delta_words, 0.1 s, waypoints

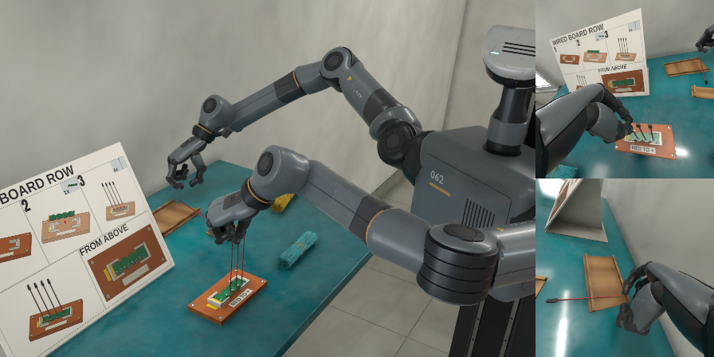R -179 710 1441, 9 98 -15, -93 3 -36, 6, tips 17 30 108, 25 62 109, 6 44 75, -13 41 67. L -40 609 1022, 9 95 29, 100 -8 -6, 0, tips 17 -38 123, 24 -52 125, 6 -45 64, -14 -43 56. Camera 764, 2 42 91, 100 -5 0

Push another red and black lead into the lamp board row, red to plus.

R left 1 near 1 open 1t500500500i500500500m500500500r500500500 L down 3 tipaway 0t503491498i499509496m500500500r500500500
